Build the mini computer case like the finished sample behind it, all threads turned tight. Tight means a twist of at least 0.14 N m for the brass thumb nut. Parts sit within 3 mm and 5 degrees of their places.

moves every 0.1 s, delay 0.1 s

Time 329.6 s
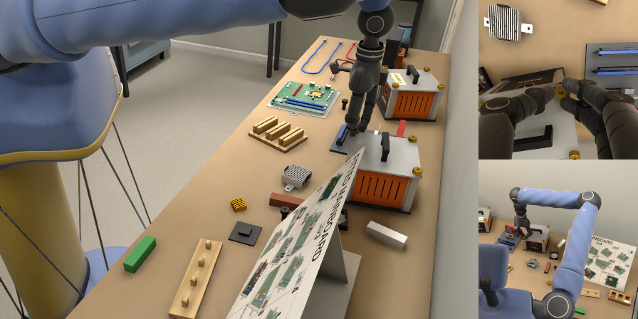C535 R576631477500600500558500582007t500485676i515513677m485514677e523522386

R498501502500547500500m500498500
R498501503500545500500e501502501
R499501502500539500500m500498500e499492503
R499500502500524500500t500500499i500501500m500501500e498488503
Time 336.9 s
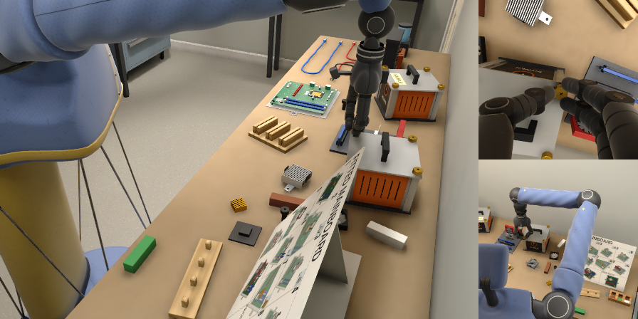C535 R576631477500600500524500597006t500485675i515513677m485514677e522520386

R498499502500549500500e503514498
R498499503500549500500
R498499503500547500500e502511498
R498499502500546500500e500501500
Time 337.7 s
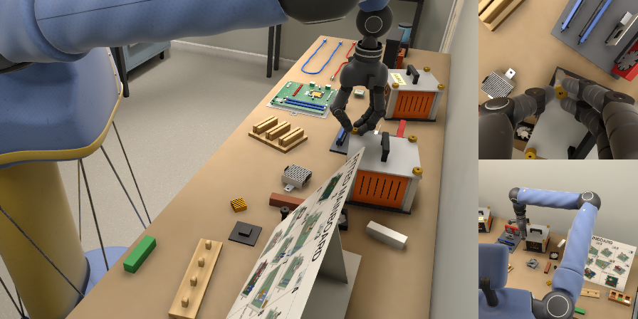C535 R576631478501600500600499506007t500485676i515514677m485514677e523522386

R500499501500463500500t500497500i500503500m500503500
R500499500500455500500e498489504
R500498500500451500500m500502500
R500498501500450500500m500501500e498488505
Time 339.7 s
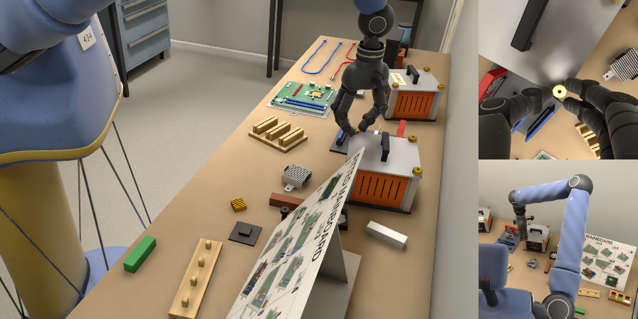C535 R577631478501600500404501472014t500481675i515518677m485518677e516492402

R498498502500447500500e496485516
R497499501499447500500t500500499
R498498501499447500500
R498499501500448500500t500499500e495486516
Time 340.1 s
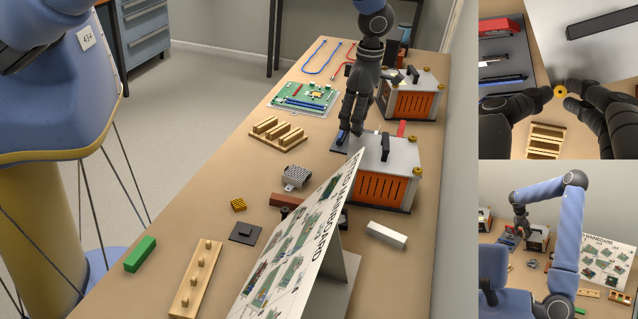C535 R576631478500600500451500413013t500482675i515518677m485518677e513484408

R498498500500448500500i500499499
R498498500500449500500
R498498501500450500500
R498499501500451500500e497493512
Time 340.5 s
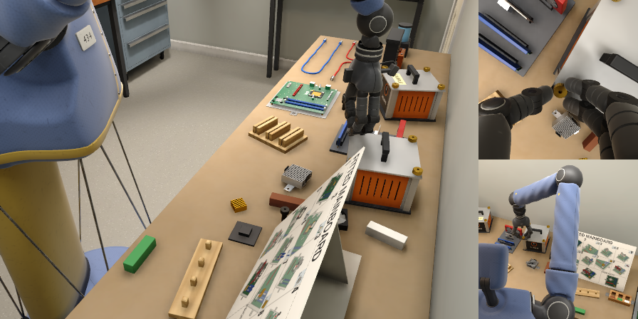C535 R576631478500600499525499403014t500481675i515518677m485518677e510477415

R499499500500451500500e500499504
R499499500500452500500e501502499
R499499500500463500500i500501500e502503499
R498499500500481500500t500498501i500502501m500501501
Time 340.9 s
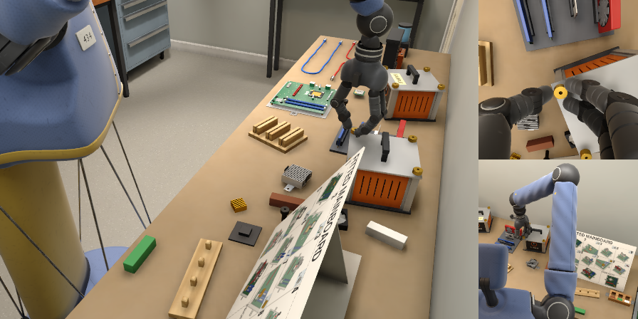C535 R576631478500600500583500444014t500481675i515517677m485518677e509475418

R499498501m500502501
Rt500497501i500502501
hold
Rm500501500e503506497
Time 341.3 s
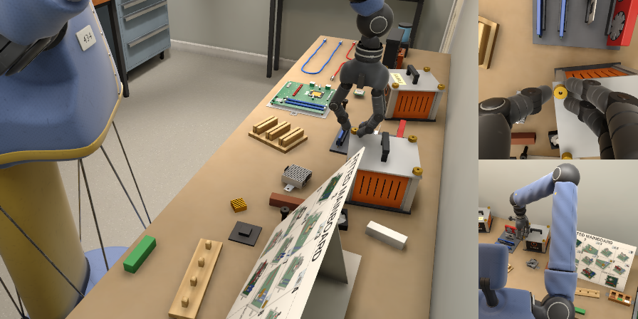C535 R576631478500600500591500459017t500479676i515519678m485519678e509474418

Re505508493
R498499500t500504500i500496500m500496500
hold
Rt500504500i500496500m500496500
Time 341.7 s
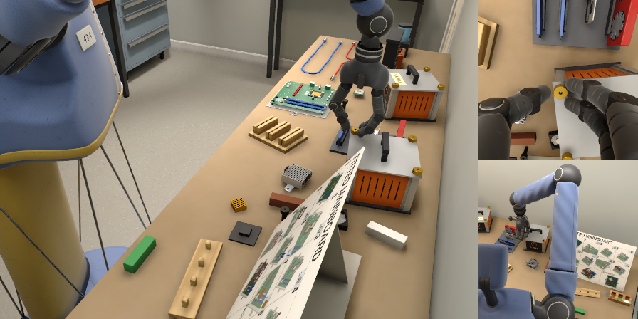C535 R576631478500600500591500458018t500479676i515519678m485519678e510476416

Rt500504500i500501500m500495500
Rt500504500i500501500
R499499501t500499500m500499500
Rt500508496i500491497m500494497
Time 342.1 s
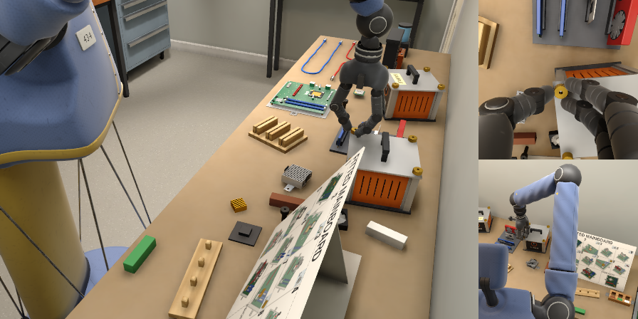C535 R576631478500600500591500458010t500484677i515518678m485514678e509476416

Rt500518492i500484494m500486494
Rt500525487i500479491m500481491
Rt500519491i500485494m500486494
Rt500517492i500487495
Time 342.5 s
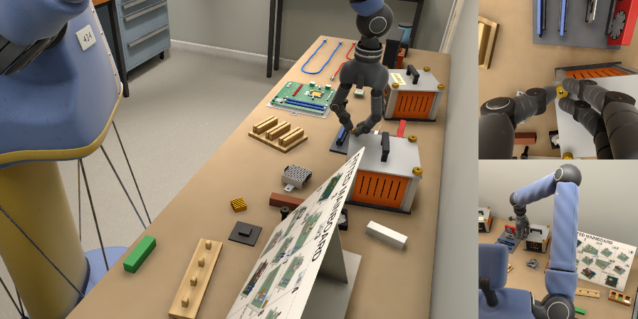C535 R576631478500600500591500458000t500489674i515512676m485511676e510476416

Rt500507497i500490496m500490496
R499502501500511500500t500508497e509519484
R499502502500532500500t500509496i500489495m500489495e515534467
R499502501500548500500
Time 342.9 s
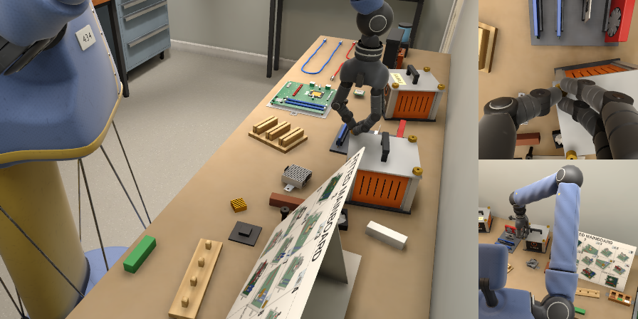C535 R576631478500600500585500448000t500494672i515512676m485510677e510477414

R499502501500552500500t500510495i500488495m500488494
R499502502500552500500
R499502502500552500500t500512494i500487494m500487494
R499502501500552500500
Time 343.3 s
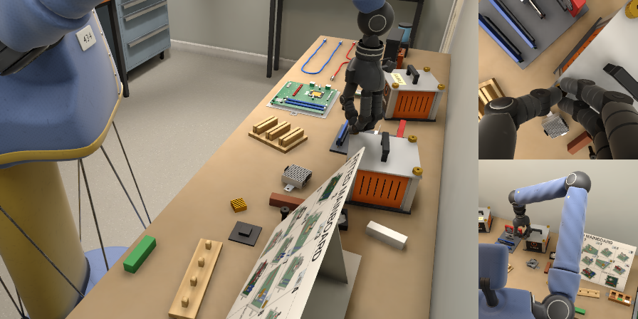C535 R576630478500600500527500404000t500494672i515511676m485510676e515488404

R499502501500552500500t500513493i500486493m500486493e508521490
R499502501500552500500
R499502501500552500500t500514492i500485493m500485493
R499502501500551500500
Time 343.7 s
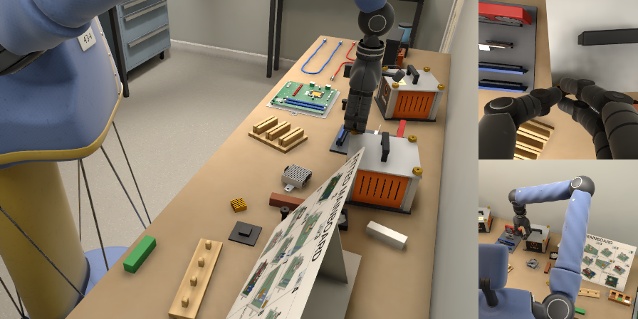C535 R577630478501600500454501411000t500494672i515511676m485510676e517496398

R499502501500552501500e507520494
R499502501500552501500
R499502501500552500500
R499502500500551500500e506520493
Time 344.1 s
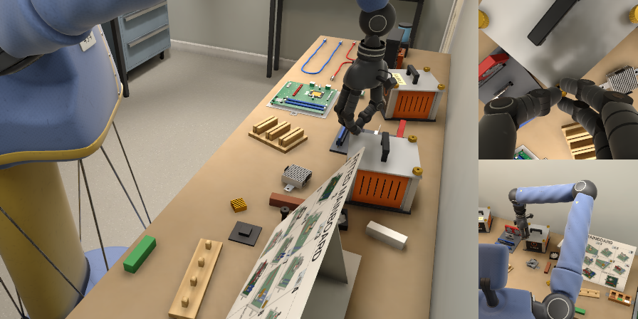C535 R577630478501600500406501467000t500494672i515511676m485510676e519503394

R499502500500552501500
R499502500500552501500
R498502500500552500500e505519494
R498502500500552500500
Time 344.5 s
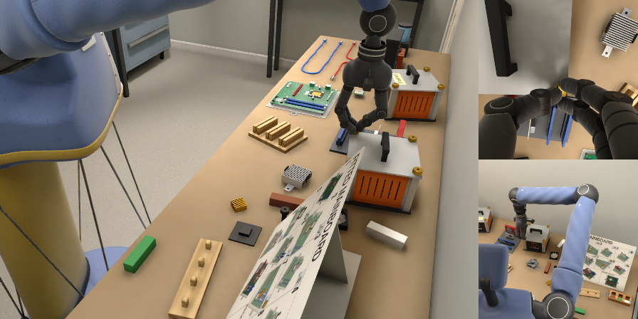C535 R577631478500600500408501540000t500494672i515511676m485510676e521510391

R498502500500552500500e504518494
R498502500500551500500
R498502501500550500500e503516495
R498502501501550500500
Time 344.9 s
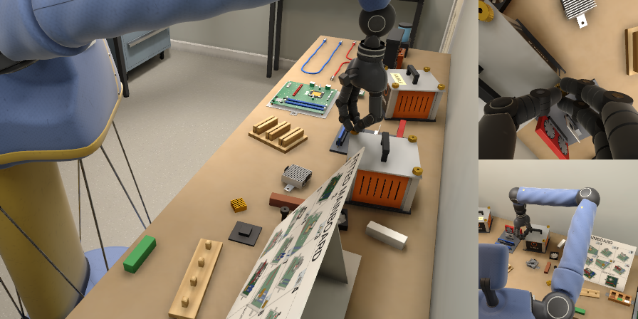C535 R577631477501600499460501592000t500493672i515511676m485509676e522516388

R498501501501549500500
R498502501500549500500e503515496
R498501501500550500500
R498501501500550500500
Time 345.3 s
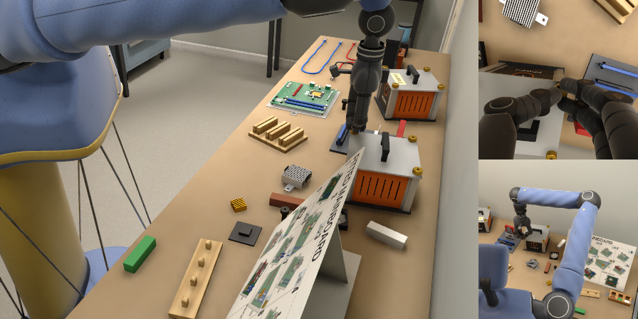C535 R577630477501600499530500595000t500493672i515511676m485509676e523521386

R498501501500548500500e502514496
R498501501500547500500e501505499
R498501502500543500500e498488503
R498501502500537500500e496478506
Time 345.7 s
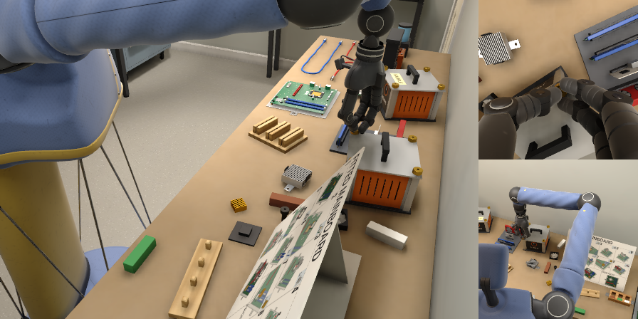C535 R576631477500600499584500554000t500493672i515511676m485509676e523524386

R498501502500526499500e496481505
R499501501500513499500
R499501501500504500500
hold
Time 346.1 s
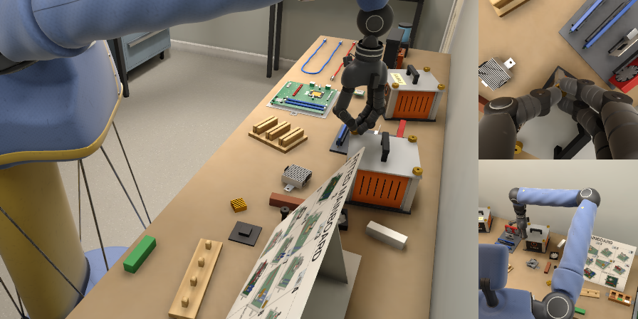C535 R576631478500600500596500528000t500493672i515511676m485510677e522516388

hold
R499499501500500500500t500513493i500487494m500487493e499496500
R499498501500498500500t500502498i500496497m500496497e499491504
Rt500489503i500506500m500507500
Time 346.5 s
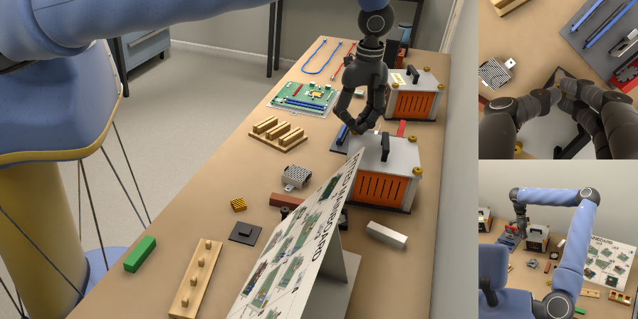C535 R576631478500600500596500528000t500493672i515511676m485510676e521515388

R499497502500500499500t500487505i500508502m500509502
R498493501t500481505i500514503m500515503e498494501
R498488501t500485504i500509502m500510502e496486503
R499479501t500494501m500505501e494479505
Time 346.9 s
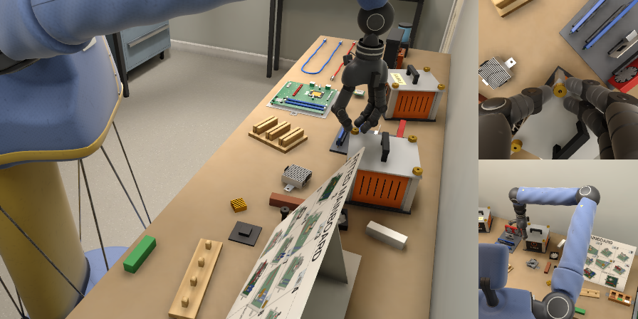C535 R576629478500600500596500529021t500478676i515521678m485521678e521512389

R498475501t500499500m500501500e493479503
R496478500500497498500
R493483500501494497500t500500499i500502500m500502500
R489485499501490495500
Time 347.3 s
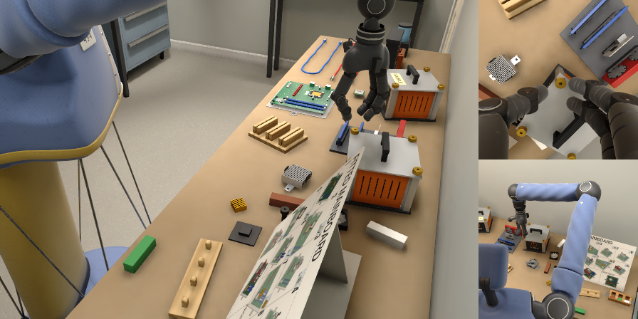C535 R575620478502600500595498532027t500474677i515523678m485523678e517503389

R486483498500487493500t500497500i500503500m500503500
R482482497500484491500
R479482497500481489500t500496501i500504500m500503500e481486476
R477482496499479488500t500497500i500503500
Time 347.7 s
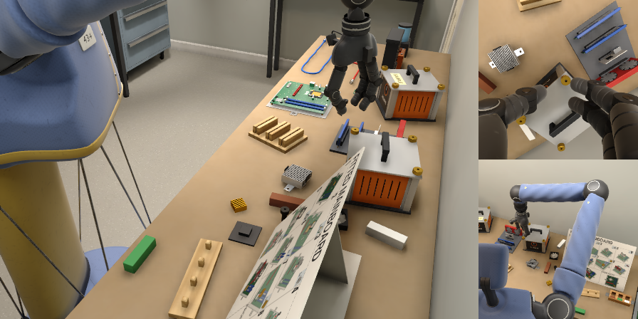C535 R569614476513599502586487550032t500472677i515526678m485526678e512498382

R478484496498480489500t500497500i500503500m500503500
R481488497498483490500
R485491498498486492500i500502500m500502500
R488493499498489494500t500499500
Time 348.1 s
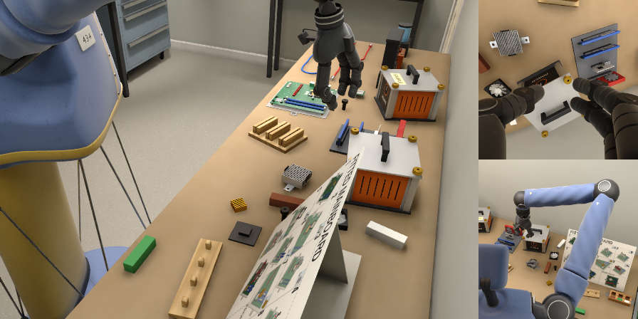C535 R561608474528596506565476572038t500469677i515530678m485529679e504493373

R491494499499493496500
R494497500499496498500e496498495
hold
R499499502500500500500
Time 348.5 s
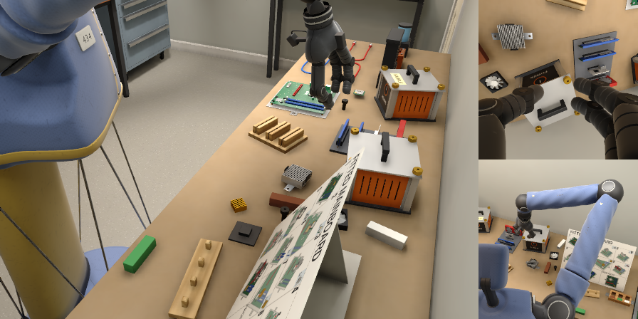C535 R558607474533594507557474578040t500468677i515531678m485530679e501491369

hold
hold
hold
hold
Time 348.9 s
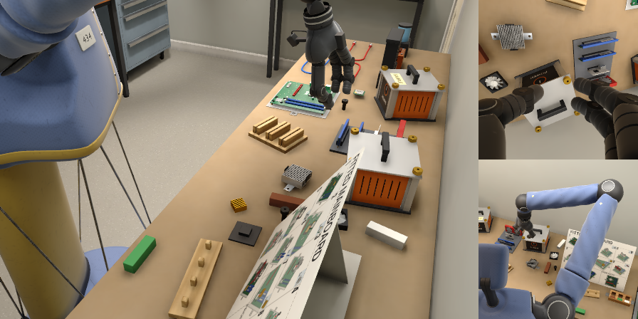C535 R559607474532594507557474578040t500468677i515531678m485530679e501491370

hold
hold
hold
hold
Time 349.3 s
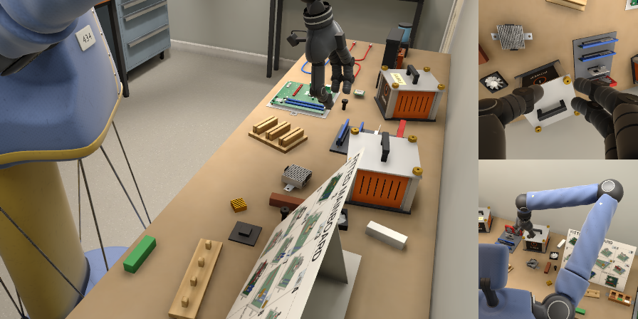C535 R559607474532594507557474578040t500468677i515531678m485530679e501491370

done
